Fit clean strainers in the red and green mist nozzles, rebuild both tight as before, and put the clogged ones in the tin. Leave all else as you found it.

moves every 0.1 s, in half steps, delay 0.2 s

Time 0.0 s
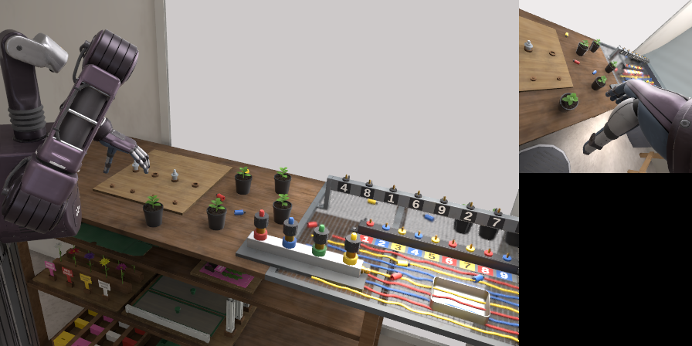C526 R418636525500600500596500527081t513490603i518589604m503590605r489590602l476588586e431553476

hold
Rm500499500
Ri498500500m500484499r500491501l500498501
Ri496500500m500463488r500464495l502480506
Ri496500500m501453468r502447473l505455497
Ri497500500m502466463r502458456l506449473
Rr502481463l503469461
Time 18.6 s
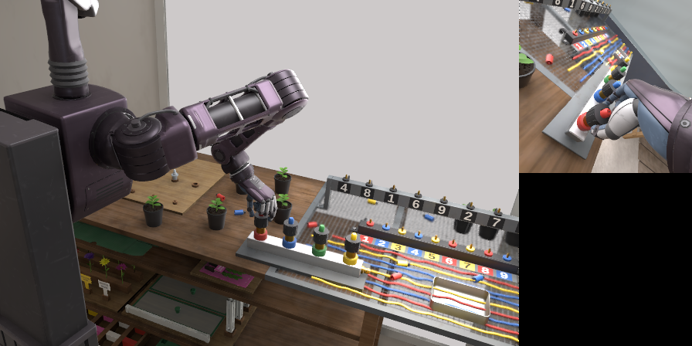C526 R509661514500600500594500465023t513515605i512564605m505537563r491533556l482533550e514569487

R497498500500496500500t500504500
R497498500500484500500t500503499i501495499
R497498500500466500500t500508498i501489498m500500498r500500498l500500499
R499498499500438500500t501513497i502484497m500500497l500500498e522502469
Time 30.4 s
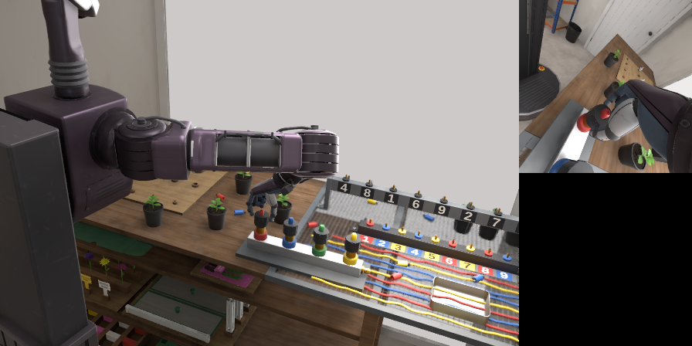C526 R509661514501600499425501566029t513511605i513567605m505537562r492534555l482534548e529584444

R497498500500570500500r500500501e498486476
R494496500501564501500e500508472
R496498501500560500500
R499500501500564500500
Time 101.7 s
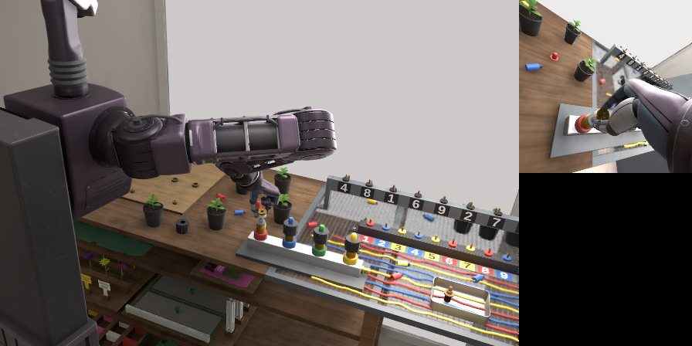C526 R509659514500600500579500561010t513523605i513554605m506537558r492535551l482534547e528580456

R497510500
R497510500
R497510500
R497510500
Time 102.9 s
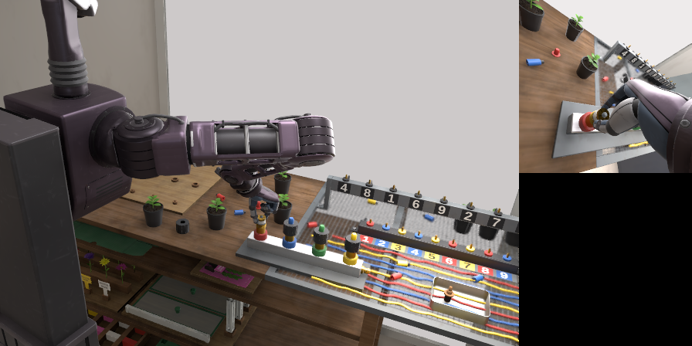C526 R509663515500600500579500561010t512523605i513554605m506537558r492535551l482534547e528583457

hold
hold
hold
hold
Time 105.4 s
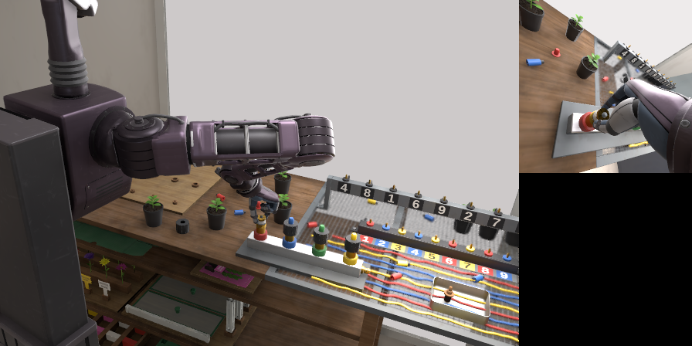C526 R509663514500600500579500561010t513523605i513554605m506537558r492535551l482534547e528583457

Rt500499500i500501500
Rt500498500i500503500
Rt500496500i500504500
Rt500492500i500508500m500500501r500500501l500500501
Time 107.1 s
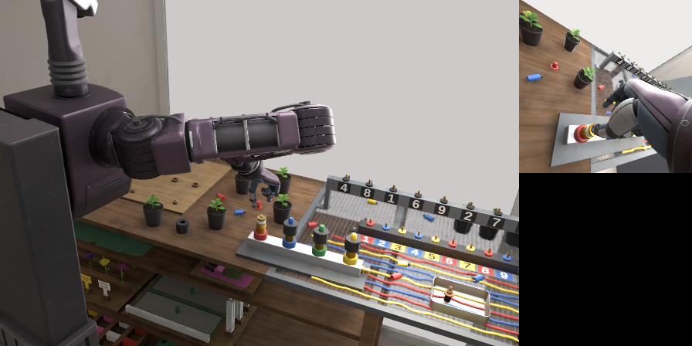C526 R509652524500600500579500561021t512516605i513563605m506537562r492533556l482533549e526575464

R497528609
R495536605e458528588
R495542602e453534585
R495550596e451546578
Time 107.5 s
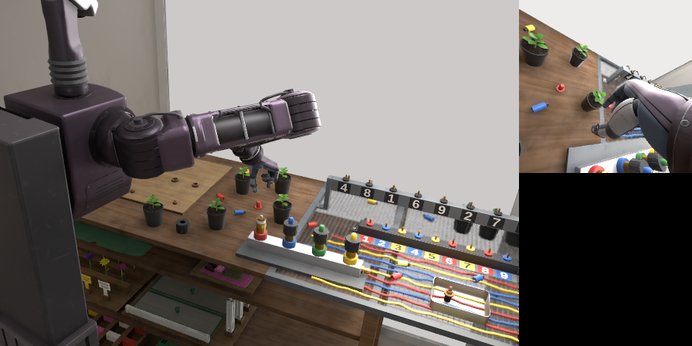C526 R509656546500600499579501561021t512516605i513563605m506537562r492533556l482532550e519579483

R497564589e448560567
R498572574e448564556
R498572554e452562543
R497564528
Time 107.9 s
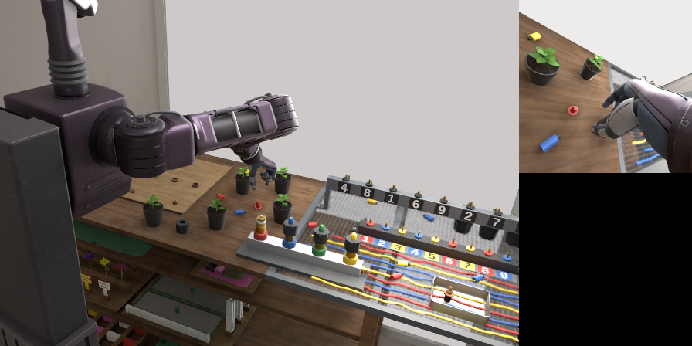C526 R508667566499600499579501561021t512516605i513563605m506537562r492533556l482532550e508590498

R499544510
R499520501
hold
hold
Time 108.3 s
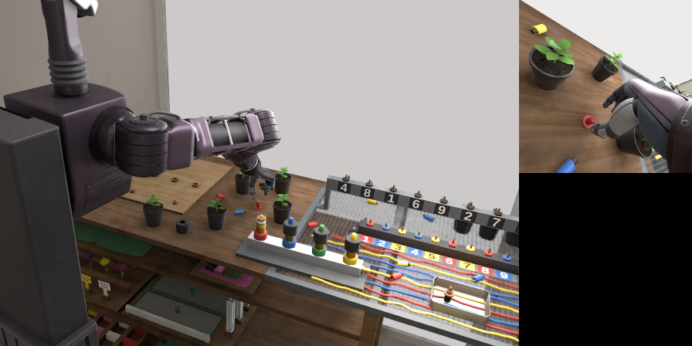C526 R508678572500600499579501561021t512516605i513563605m506537562r492533556l482532550e503598502

hold
hold
hold
R494514497t500502500i500499500
R491530497t501506499i501495499m500500499r500500498l501500499
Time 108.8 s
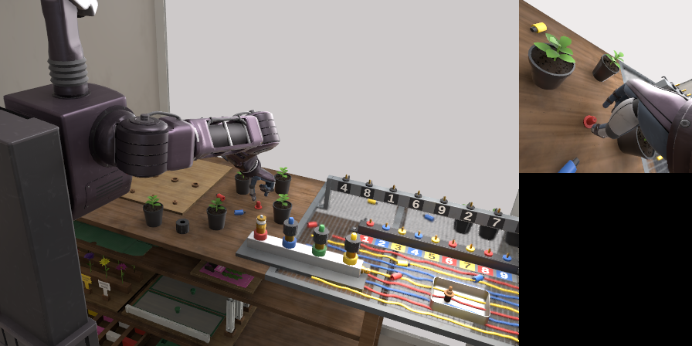C526 R508679572500600500579500561021t512516605i513563605m506537562r492533556l482532550e503598501

R491536497t500503500i500496500m500500501r500501500l501500500
R494530500t500505499i500496499m500500499r500500499l500500499
R497516500t500499500i500501500m500500501r500500501l500500501
Rt500499500i499500500
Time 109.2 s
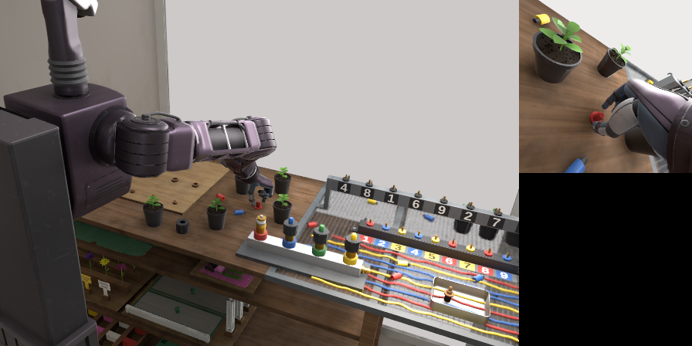C526 R507685572500600500579500561015t513520604i513559605m506536562r492534555l482533550e501603502

Rt500499500
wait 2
Rt500504500i501496500l500500499
hold
Rt500504500i500496500
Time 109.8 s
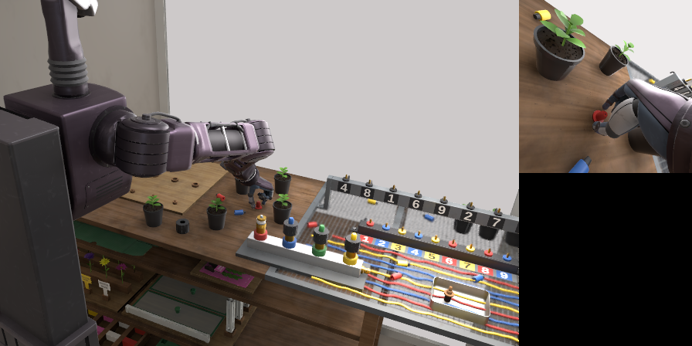C526 R507686572500600500579500561014t513521604i512558605m506536563r492534556l482533550e501603502

Rt500504500i500496500
Ri500496500
Rt500503500i501496500
Rt500504500i501496500
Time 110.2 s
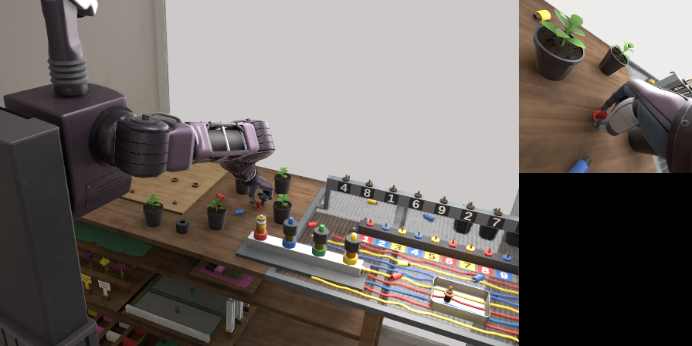C526 R507686572500600500579500561007t513526604i513553605m506536563r492534556l482532550e501603502

Ri500496500
Rt500501500i500498500
R499500499t500505498i500494498m500500498r500500498l500501499
R497496497t500507497i501493497m500500497l501500498
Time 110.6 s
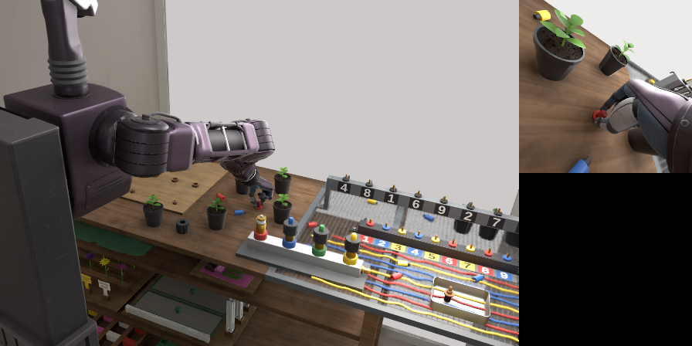C526 R507686572500600500579500561004t513527605i513551606m506537563r492534556l482532550e501603502

R499472493t500509498i501492498r500500497l501500498
R498446484m500500497l501500498e527452490
R500426466t501508498r500500498l500500498
R500418446i501492497m500500497r500500498l500500498
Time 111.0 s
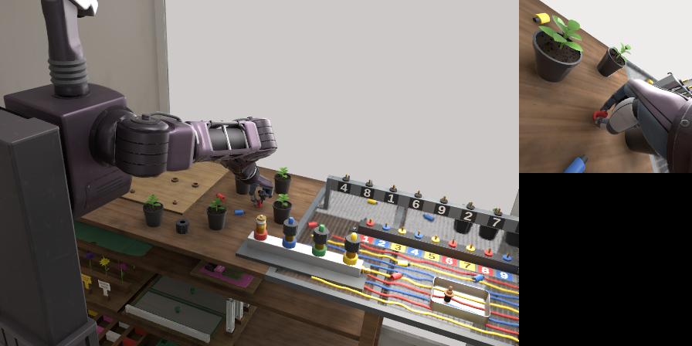C526 R508681570500600500579500561003t512528604i513550606m506537559r492534553l483533548e503599501

R499420429
R501428419m500500497r500500498l500501498
R501438414
R499446409e540452433
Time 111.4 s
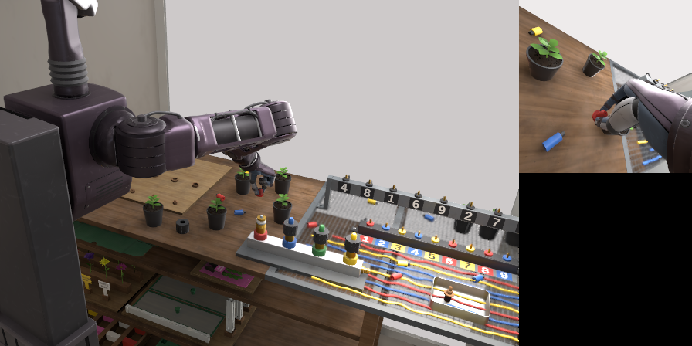C526 R508665557500600500579500561003t513528604i513550605m506537556r492533551l482533545e515586490

R501452402m500501499r500501499l500501499e539456423
R501458400e535464419
R501466397e532474413
R502472398
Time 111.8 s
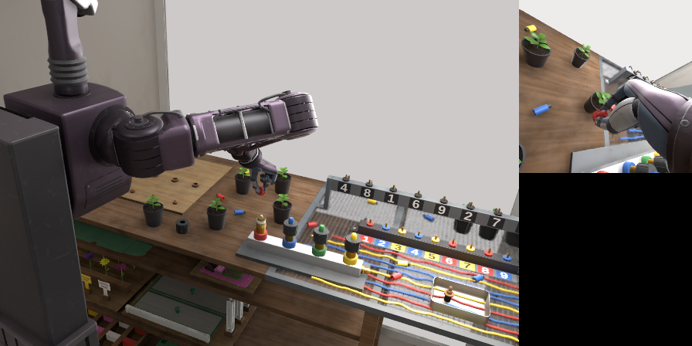C526 R508655538500600500579500561003t513528604i513550605m506538554r492534549l482535544e523577474

R502488401r499501499
R501502411
R499520441
R500530472
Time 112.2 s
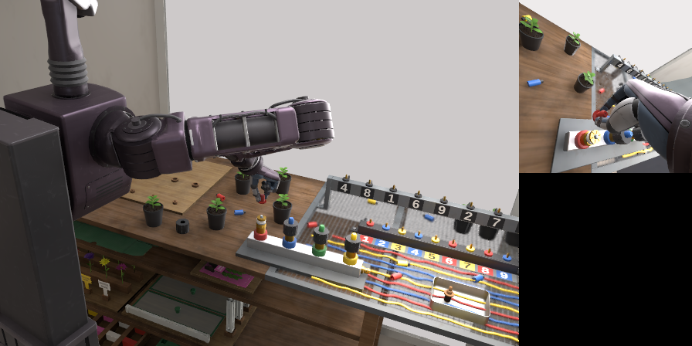C526 R509652518500600501579500561003t513528604i513550605m506538554r491535549l482535544e527576456

R497524492
R497508500
hold
hold
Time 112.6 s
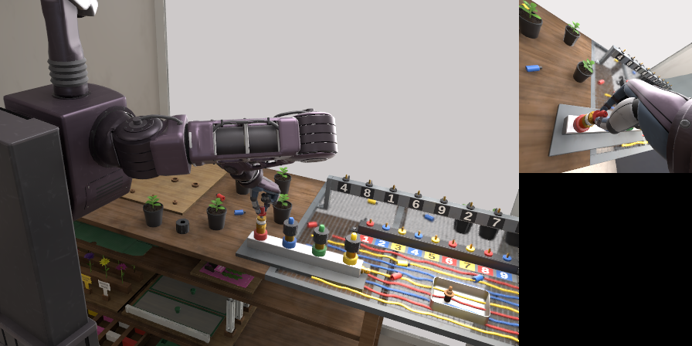C526 R509656514500600500579500561003t513528604i513550605m506538554r491535548l482535544e528579454

hold
R497502503
R497504503
R497506503
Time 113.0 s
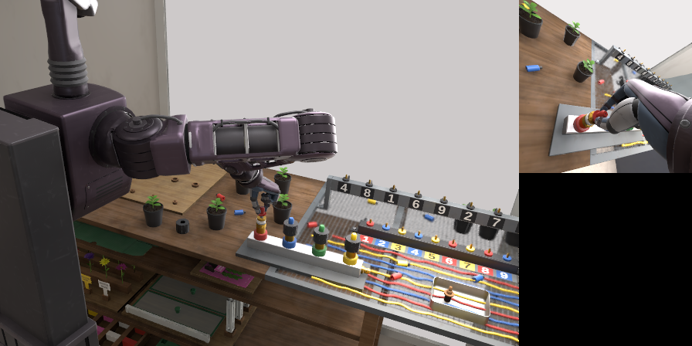C526 R509656514500600500579500561003t513528604i513550605m506538554r491535548l482535544e528579454

R497508500
R497508500
R499508499e500498503
R497508500
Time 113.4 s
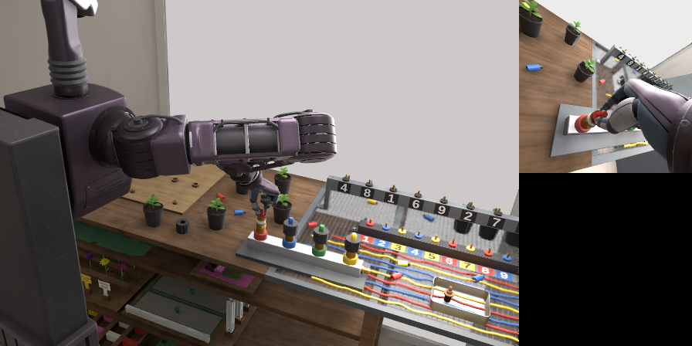C526 R509658514500600500579500561003t513528604i513550605m506538554r491535548l482535544e528580455

R497506500
hold
hold
hold
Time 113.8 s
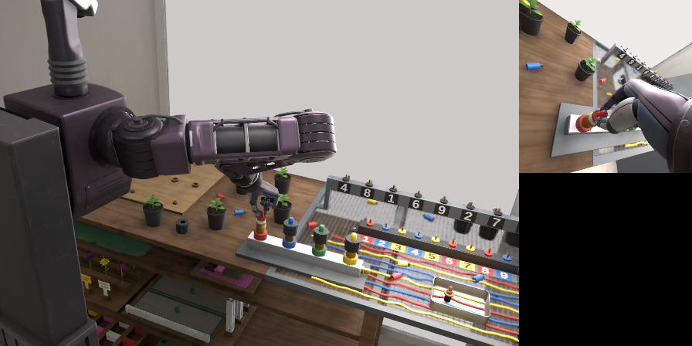C526 R509659514500600500579500561004t513528604i513550605m506538554r491535548l482535544e528580456

Rt501504499i501496499
Rt500499500i500499500
Rt500498500i500502500
Rt500496500i500504500
Rt500490500i500511500m500500502r500500502l500500501
Rt500482500i499519500m500499503r500499504l500498502
Rt500485500m500500505l501498503
Rm499500505r500500503l500499502
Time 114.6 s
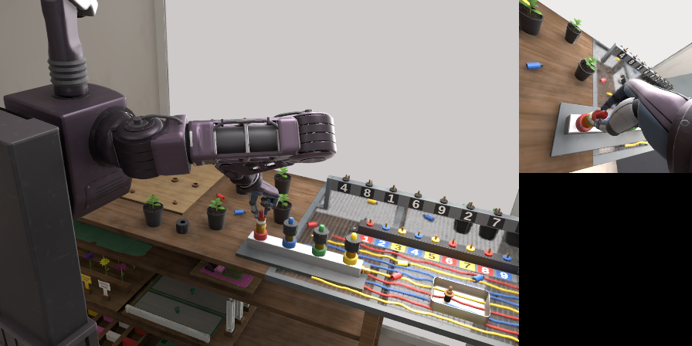C526 R509659514500600500579500561020t513517605i513562606m506537556r491535550l482534545e528580456

Rm499499504r500500502l500500502
Rm500499503r500500502
Rl500500501
Rr500500502l500500501
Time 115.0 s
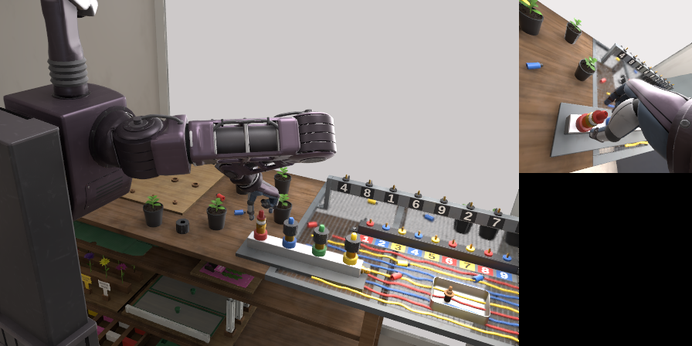C526 R509659514500600500579500561033t513508604i512571605m505536562r491534554l482533548e528580456

R497488500l501500501
R497468500l501500501
R484450504l500500501
R463442512l500500501
R434454525e485470561
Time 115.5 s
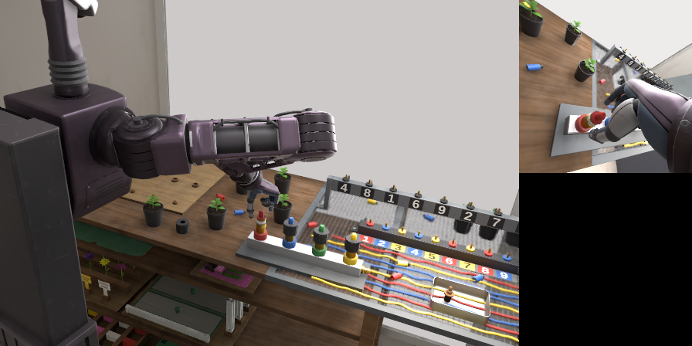C526 R508655514500600500579500561033t512508604i512571605m505536562r491534555l482533549e528577454

R408480533e466462612
R394504539e442454648
R391520539e415460658
R393530538e404476647
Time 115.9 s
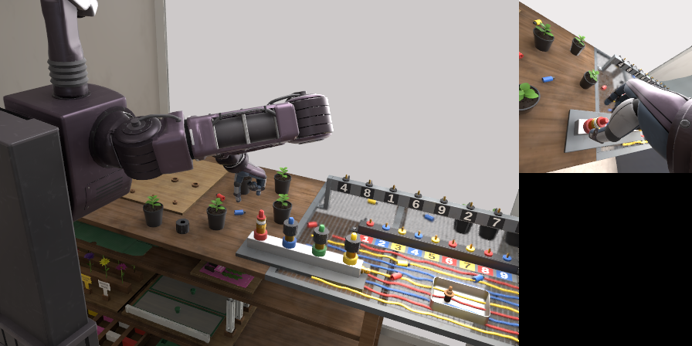C526 R494648519500600500579500561033t512508604i512571605m505536562r491534556l482533550e521570475

R394538536500500500500e398498630
R398544535e393520611
R403552533e398534593
R410562529e407550574
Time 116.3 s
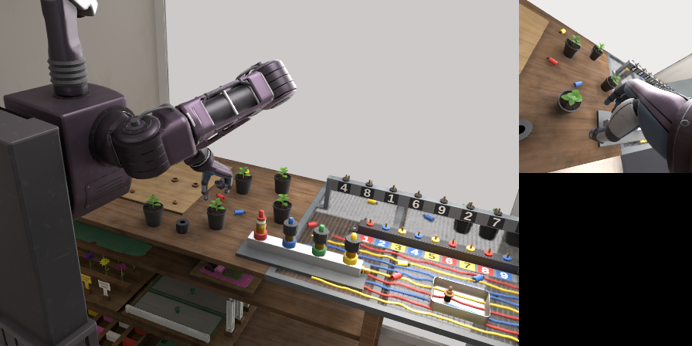C526 R470656529501600500579500561033t513508604i512571605m505536562r491534556l482533550e501569503

R421574526e414564559
R442576519
R466566512
R486544503
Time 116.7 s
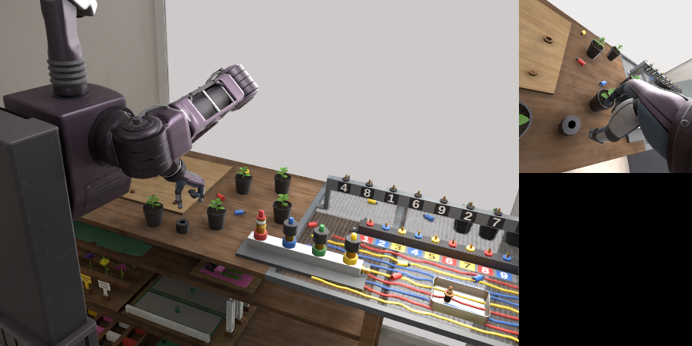C526 R456669534500600500579500561033t513508604i512571605m505536562r491534556l482533550e484581516

R494520500
R499504499
hold
hold
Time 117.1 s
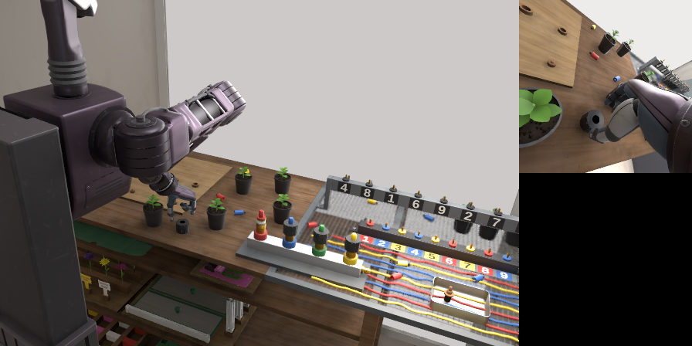C526 R453676535500600500579500561033t513508604i512571605m505536562r491534556l482533550e482586517

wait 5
R500500500
hold
hold
R499500499
hold
hold
R497514497
R497528494
R497532494
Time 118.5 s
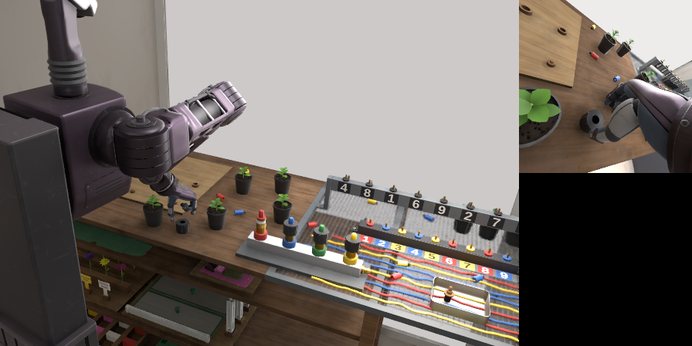C526 R453677535500600500579500561033t513508604i512571605m505536562r491534556l482533550e482587516

R497526497
hold
R499506499
hold
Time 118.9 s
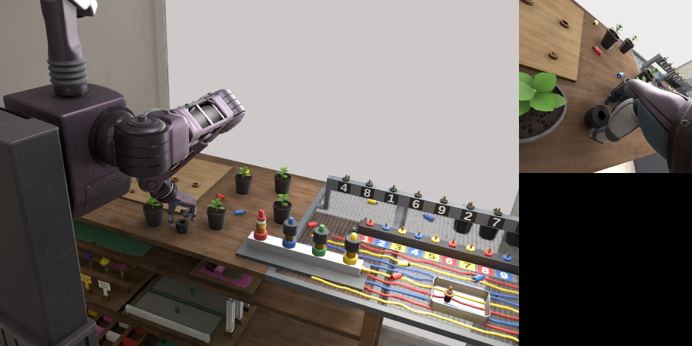C526 R453683534500600500579500561033t513508604i512571605m505536562r491534556l482533550e481592516

R499500499
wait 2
Rt500505500i500495500
hold
Rt500505500i500495500
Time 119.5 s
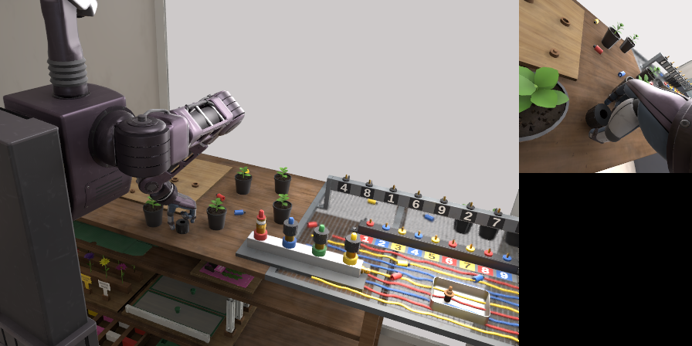C526 R453683534500600500579500561032t513509604i512570605m505536562r491534556l482533550e481592516

Rt500504500i500495500
Rt500504500i500495500
Rt500504500i500495500
Rt500504500i500495500
